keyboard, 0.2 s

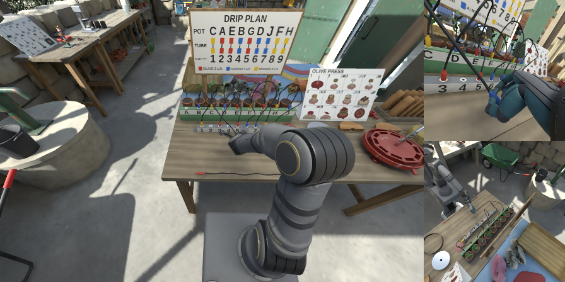R 130 568 509, -19 87 46, 70 -21 68, 1, tips 14 29 89, 16 47 91, 6 38 53. Base. Head 1 50. Camera 1491, 0 77 64, 100 0 0

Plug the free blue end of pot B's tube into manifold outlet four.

> a11 r10 w14 i7 e5 j5 x1
